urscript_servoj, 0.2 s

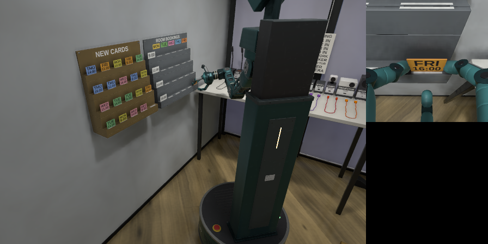R joints 7 45 62 80 -91 61, 706 127 842, 57 59 -57, 42 -81 -41, 55, tips 0 -37 152, 32 18 152, -29 17 152. Torso joints 480. Base. Camera -864 528 1367, 87 -16 -46, -19 -98 -1
servoj([0.1262, 0.7925, 1.0810, 1.3920, -1.5813, 1.0705])
rq_move(160)
set_thumb([0.000, -0.037, 0.152])
set_index([0.032, 0.018, 0.152])
set_middle([-0.029, 0.017, 0.152])
set_torso([0.480])
set_base([0.000, 0.000, 0.0000])

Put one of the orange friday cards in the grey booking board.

servoj([0.1263, 0.7895, 1.0890, 1.3905, -1.5827, 1.0774])
rq_move(166)
set_thumb([0.000, -0.036, 0.152])
set_index([0.029, 0.017, 0.152])
set_base([0.000, 0.000, 0.0005])
